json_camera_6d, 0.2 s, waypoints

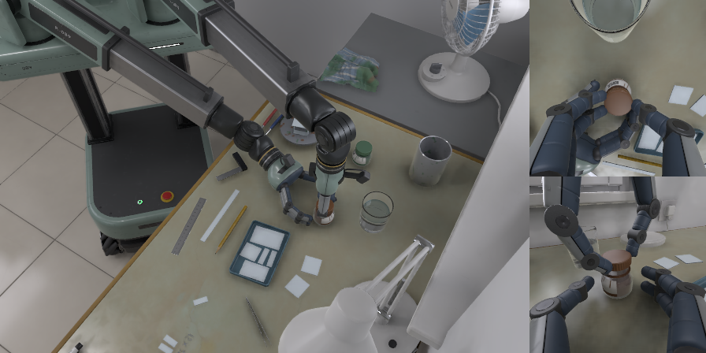R 125 73 1168, 67 70 -23, -73 57 -39, 65, tips 0 -42 146, 12 40 147, -12 40 147. L 135 60 1130, 2 58 81, -22 79 -57, 32, tips 0 27 145, 12 -23 147, -12 -22 146. Camera 1018, -1 -58 -81
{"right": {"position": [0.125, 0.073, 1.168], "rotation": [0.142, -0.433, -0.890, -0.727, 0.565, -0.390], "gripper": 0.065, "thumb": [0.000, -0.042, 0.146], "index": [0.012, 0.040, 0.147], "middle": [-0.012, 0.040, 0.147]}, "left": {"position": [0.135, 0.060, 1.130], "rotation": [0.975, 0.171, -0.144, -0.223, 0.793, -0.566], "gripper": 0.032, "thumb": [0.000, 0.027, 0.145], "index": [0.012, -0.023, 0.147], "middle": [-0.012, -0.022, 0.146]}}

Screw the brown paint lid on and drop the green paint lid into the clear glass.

{"right": {"position": [0.132, 0.082, 1.168], "rotation": [0.142, -0.432, -0.890, -0.726, 0.566, -0.390], "gripper": 0.065, "thumb": [0.000, -0.042, 0.146], "index": [0.012, 0.041, 0.147], "middle": [-0.012, 0.041, 0.147]}, "left": {"position": [0.135, 0.061, 1.133], "rotation": [0.975, 0.171, -0.145, -0.223, 0.793, -0.567], "gripper": 0.017, "thumb": [0.000, 0.017, 0.143], "index": [0.012, -0.015, 0.145], "middle": [-0.012, -0.015, 0.145]}}
